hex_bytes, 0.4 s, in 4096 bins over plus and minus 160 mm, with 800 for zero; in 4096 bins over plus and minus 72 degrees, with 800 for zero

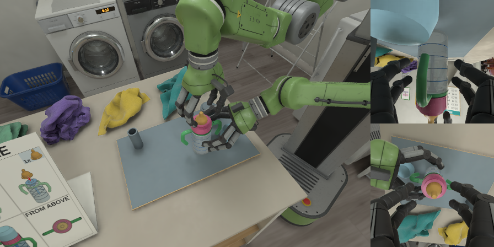R 18 384 355, -1 100 -1, -82 -1 -57, 62, tips 19 -39 146, 18 40 147, -18 39 146, -18 -39 146. L 28 480 355, -87 48 -11, 13 0 -99, 76, tips 18 46 147, 18 -46 147, -18 -46 147, -18 46 147. Base. Camera 563, -6 77 64, 100 7 0

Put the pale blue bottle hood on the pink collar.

85A6D46997D57F556680B8008008008008008008008008008008008009478154BA80080080065680C7F57FD800800800800800800800800800800800800
